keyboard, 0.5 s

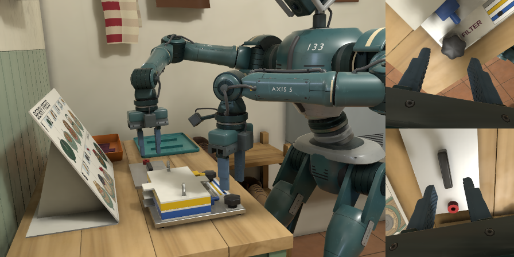R -137 303 1031, 2 100 -1, 95 -1 32, 35. L 75 299 759, 0 100 1, 62 0 79, 50. Base. Camera 381, -1 23 97, 100 4 0

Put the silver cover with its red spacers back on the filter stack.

R> a6 f9 w5 e3 L> f12 w4 e1
